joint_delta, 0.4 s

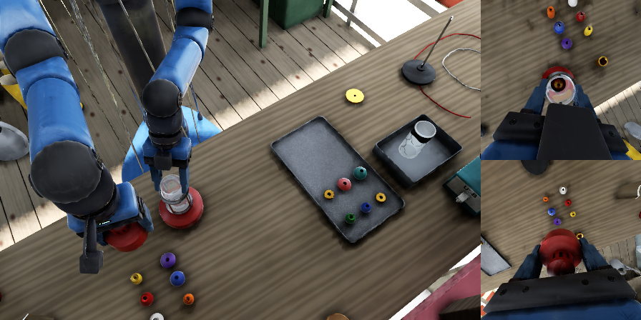R joints -13 54 57 0 -111 -168, 689 -78 295, 0 0 -100, 1 -100 0, 71. L joints -24 12 98 0 -85 0, 555 6 152, 38 -17 -91, -40 -91 0, 53. Torso joints 804. Base. Camera 931 72 878, -47 13 -87, 30 95 -2

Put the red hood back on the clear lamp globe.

R500500501500499500491 L500500502500498500523 B500500500
